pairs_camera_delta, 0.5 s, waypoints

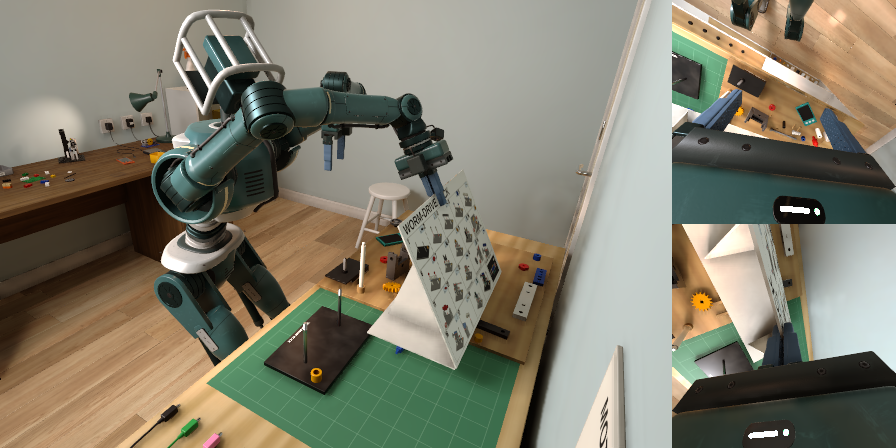R 228 -52 901, 40 91 15, 76 -23 -61, 3. L -4 -182 1168, -3 91 42, 29 -40 87, 110. Base. Camera 637, 3 -91 -42

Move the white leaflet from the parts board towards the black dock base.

R: position x=-24 y=+82 z=-164 rotation rx=-0.3 ry=+0.5 rz=+0.2 grip=+1 | L: position x=+0 y=+0 z=+0 | base forward=+0 left=+0 turn_left=+0.0
